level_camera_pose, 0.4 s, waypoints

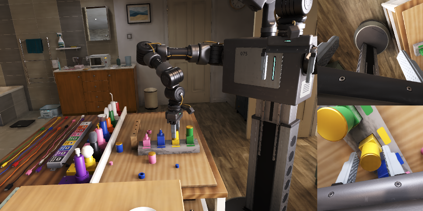R 60 480 1043, -1 100 0, -36 0 -93, 46. L 377 147 692, 0 100 0, -80 0 59, 110. Base. Camera 580, -2 30 95, 100 5 0
R515620511499600500464500407046 L594537423500600500420500559110 B500500500

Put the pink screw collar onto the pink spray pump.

R514614511500600500464500407041
